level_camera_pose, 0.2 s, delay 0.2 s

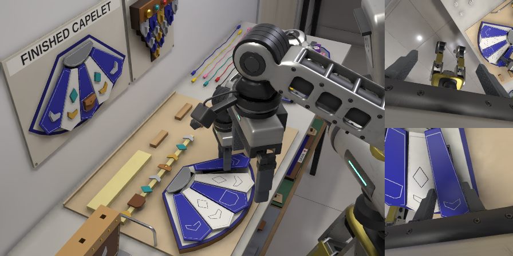R 91 915 977, 2 100 -9, -20 9 98, 49. L 89 500 518, 0 100 0, -21 0 98, 110. Base. Camera 1800, 0 63 78, 100 0 0
R523729494502600491480509598049 L522625379500600500479500598110 B500500500

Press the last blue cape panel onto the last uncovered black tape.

R523731494502600491480509598045
